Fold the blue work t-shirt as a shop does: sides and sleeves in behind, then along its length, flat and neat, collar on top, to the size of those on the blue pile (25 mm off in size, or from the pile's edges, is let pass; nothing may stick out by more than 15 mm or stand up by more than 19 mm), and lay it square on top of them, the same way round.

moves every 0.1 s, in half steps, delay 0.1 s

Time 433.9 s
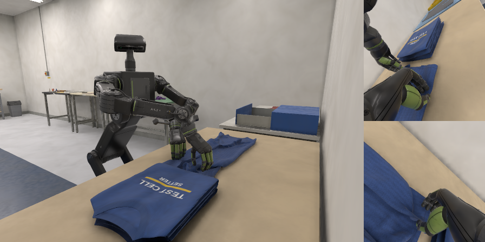C512 R525590454490599506587512452035t515522624i521572625m504571625r487572621l473574609e433526464 L496598492502600491486509599007t515464624i521442625m504442625r488447622l472445609e518550593

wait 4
R499496504 L499496502
R499490504498498499500 L499486504
R497480505497498497500 L501472504
R496472509497496495500 L502456508
R495466512496496493500e487484491 L503444512t500503500i500497500m500497500r500492500l500493500
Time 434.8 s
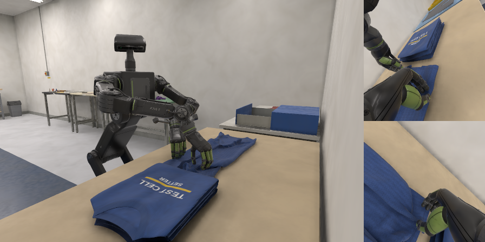C512 R525588455491600504588510453035t515522624i521572625m504571625r487572621l473574609e431525463 L497595493502600492486509599008t515465624i521442625m504442625r488447622l472445609e519548594

R495470512496492491500e483486490 L508446516498496500500l500492500
R494478516498490492500 L512452522496490499500r500493500l500494500
R494484518499488494500 L515456527493486498500l500496500
R495484520499486494500 L519460534493484498500l500498500e517488527
R495486520499486494500 L525464541496484499500
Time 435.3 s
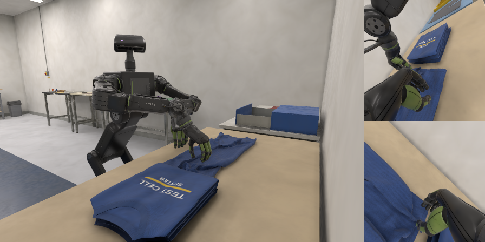C512 R524582458497600501591503459035t515522624i521572625m504571625r487572621l473574609e427522460 L499582497503599489480512597013t515467624i521439625m504439625r487438622l472437610e523545597

R495488522499488494500 L530468546495484497500
R493490522499488496500 L536470555493482498500
R494490524499486496500 L540472560493482498500
R494492526499486494500 L546476567493484498500
R494494526499486494500 L549480572495484497500e516490574
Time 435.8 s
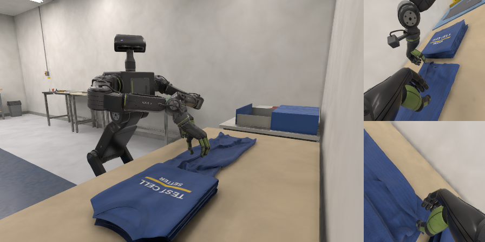C512 R523579464503600500596497473035t515522624i521572625m504571625r487572621l473574609e422522459 L510573512508598483463519591013t515467624i521439625m504439625r487438622l472436610e529543614

R495494528499486494500 L554482577495484497500e514486583
R495494530499486494500 L557484581493484498500e508488589
R494496526499488496500 L552490576496486499500
R496496524499490496500 L548492568496488499500
R496498517500494498500 L536498553498490499500
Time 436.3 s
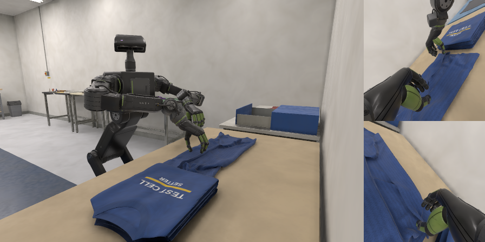C512 R522578471508600499599492485035t515522624i521572625m504571625r487572621l473574609e419523458 L525569532513597479451525584013t515467624i521439625m504439625r487438622l472436610e531541638

R495498514500496498500 L526498537498494499500
L513498519
L504500507500498500500
hold
hold
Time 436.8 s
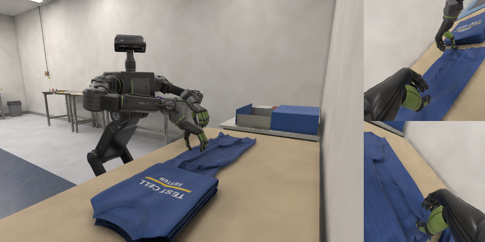C512 R522578473509600499599491488035t515522624i521572625m504571625r487572621l473574609e419523458 L530570539514597478447526581013t515467624i521439625m504439625r487438622l472436610e530540644

hold
hold
Lt504499501i500495501m500499501
Lt527486497i502474502m499487505r500494502l500499500
Lt545469485i503447493m499456504r498473504l496489500
Lt544454469i505433477m500428490r496445496l492471496
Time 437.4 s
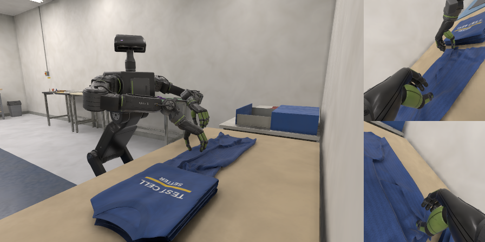C512 R522578473509600499599491488035t515522624i521572625m504571625r487572621l473574609e419523458 L530570539514597478447526581024t543455621i523412627m504421631r487429624l471433610e530540643

Lt520447458i504449474m501431477r496436482l489456487
Lt497456463i502475483r497448474l489456478
Lt489476480i501491492m500483487l495472481
Lt490491494i500494494m500491491r499488489l500488488
Lt494497499m500494494r500496495l502496496
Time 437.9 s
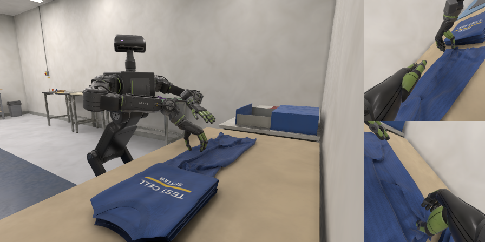C512 R522578473509600499599491488035t515522624i521572625m504571625r487572621l473574609e419523458 L530570539514597478447526581028t559398575i527360600m504351606r482357600l459380588e530540643

Rt504502500i500504501m500501501 Ll501497497
Rt528516498i501521500m500514503r500505501l500501500 Lr500499499
Rt548536485i503544492m500539502r499521502l497509499 Li500499499l500500499
Rt546554468i505558478m500559492r497551492l492527494
Rt519561457i504545476m501560479r496562478l490536486
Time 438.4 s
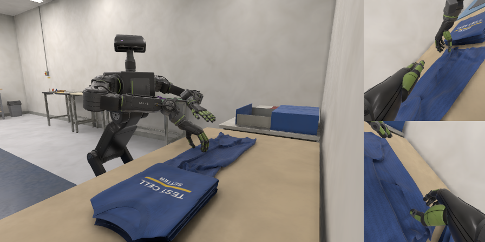C512 R522578473509600499599491488044t563555611i524616618m504610628r486597623l469585608e419523458 L530570539514597478447526581029t555396574i526356597m504347602r482355597l460378585e530540643

Rt492550463i502523484m501537480r497543480l492533482
Rt487527479i501509492m501516488l496521484
Ri501506494m500509491r499508492l498511490
R499498502t495503499m500507493l499506494
R500500500t498501500 L502500508
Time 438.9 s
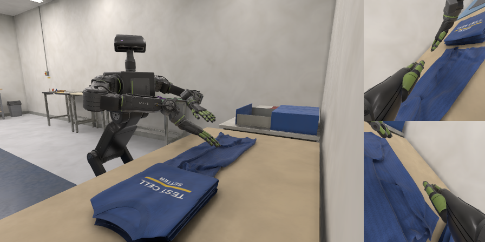C512 R522578473509600499599491488029t559603574i527642599m505651605r483642600l461621588e419523458 L530570539514597478447526581030t555396574i527356597m504347602r482355598l460377585e530540643

R501502498500502498500t497501501 L506504517500496498500
R503504495499506494500t498501500 L511508528498494499500
R502508493496510493500 L514514540498492499500
R504512491496512491500 L519520553497488497500
R507514488498514490500 L526524564497484497500e479494563
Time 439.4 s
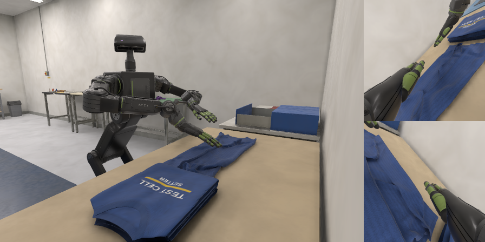C512 R523581471514599496597486481029t555604574i527643597m505654602r482645598l461623585e418526458 L534573547517596478442528577030t555396574i527356597m504347602r482355598l460377585e527541653

R509516485497516488500 L527526567495484497500e475488564
R509516485495516489500t501499500 L530528569497484495500
R509516485495516489500 L530530569497484495500
R509516485495516489500 L529528567497484497500
R507516486495516489500 L527528567497484497500
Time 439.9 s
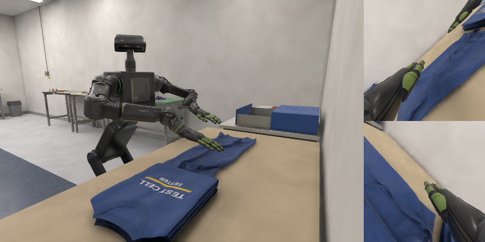C512 R526585467522597491592476469030t556604574i527643597m505654602r482645598l461623585e418531459 L542581564524594477433533567030t555396574i527356597m504347602r482355598l460377585e521538667

R509516485495516487500 L527528567495486495500
R509516485495514487500t499501500 L530528569495484495500
R509518485495514489500 L530526569497484497500
R507516486495516489500e509522510 L526526564497486497500
R505514488496514491500 L524522554497486497500
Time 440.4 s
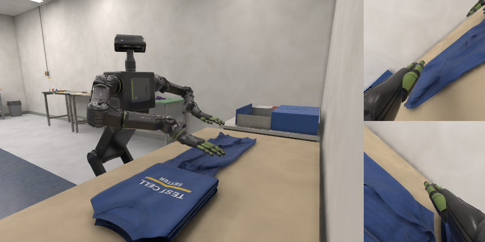C512 R529590462532593482582463456029t556604574i527643597m505654602r482645598l461623585e420540463 L552589585531592477425539554030t555396574i527356597m504347602r482355598l460377585e511532683

R504510491498510492500t501500500 L518518541497488497500
R504506491499506494500 L512512530
R502504493499504496500 L507506521500496498500
Rt499500500
hold
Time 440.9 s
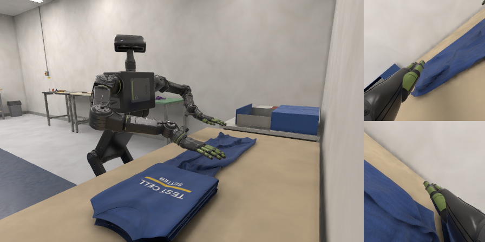C512 R531593460535591479577459452030t557603574i527643597m505654602r482645598l461623585e421543464 L556593592535591478423541548030t555396574i526356597m504347602r482355598l460377585e508530686

Rt499500500
hold
Rt498501500
Rt499501500
R498498499t501500500 L495498497
hold
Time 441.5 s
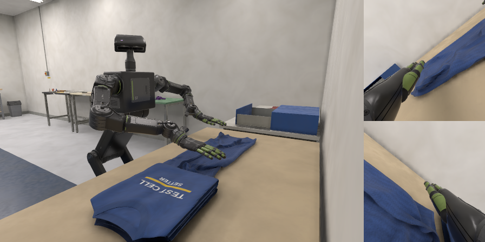C512 R531592460535591479578459452029t556604574i527643597m505654602r482645598l461623585e421543464 L555593592535591478423541548030t555396574i526356597m504347602r482355598l460377585e508530685

hold
hold
R496504501 L500504500
R496510501 L500510500
R498518500 L501516498
R496524501 L501522498
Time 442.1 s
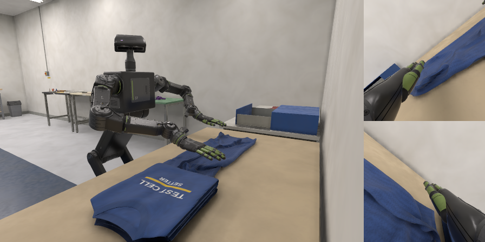C512 R530594459535591479577459452030t557604574i527643597m505654602r482645598l461623585e421544465 L555594592535591478423541548030t555396574i526356597m504347602r482355598l460377585e509532685

R496532501 L503528497
R496534501 L503532497
R496532501 L503528497e507514488
R496528501 L501524498
R496520501 L501516498
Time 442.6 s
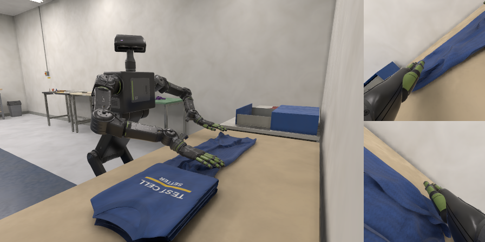C512 R530603460535591479578459452030t557604574i527643597m505654602r482645598l461623585e421549467 L557603591535591478423541549030t555396574i526356597m504347602r482355598l460377585e510536682

R498512500 L500512498
R498506500
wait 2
L498498500
hold
L498500500
R500500500 L496502501
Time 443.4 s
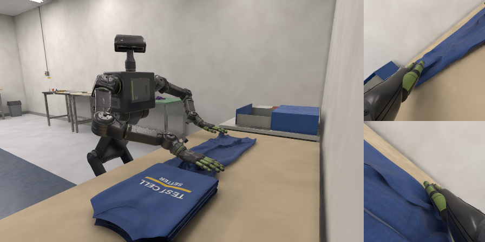C512 R530606460535591479578459452030t557604574i527643597m505654602r482645598l461623585e421550468 L557605591535591478423541548030t555396574i526356597m504347602r482355598l460377585e510538681

R500504498 L494506501
R500506498 L495510503
R501506498 L493512504
R502508500 L492514502
R501510498 L492514502
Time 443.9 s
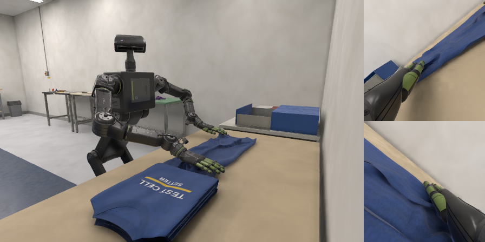C512 R531608459535591479578459452030t557604574i527643597m505654602r482645598l461623585e422551469 L556608591535591478423541548030t555396574i526356597m504347602r482355598l460377585e509539681

R501512498 L495514503
R500512498e507502504 L495514503
R500514500e507502504 L494514501
R500512500 L494514501
R498512500 L496512501
